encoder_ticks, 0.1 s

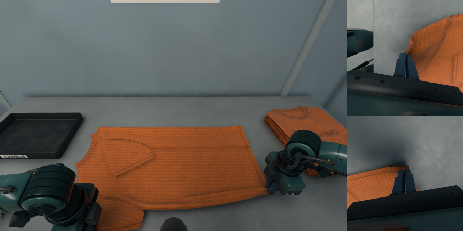R joints 51 67 -74 113 -111 77 -44, 379 -306 839, 0 1 -100, -100 -1 0, 4. L joints 58 62 -86 143 60 -87 -8, 257 202 886, 3 1 -100, 100 1 3, 4. Torso joints 428. Base. Head 0 40. Camera 114 0 1365, 77 0 -64, 0 -100 0
2633,2806,1205,3329,782,2925,1546,4,2710,2756,1065,3678,2728,1055,1955,4,428,0,0,2048,2048,2504

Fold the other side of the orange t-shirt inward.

2643,2806,1212,3330,788,2934,1544,6,2752,2753,1103,3669,2792,1034,1937,6,428,0,0,2048,2048,2504
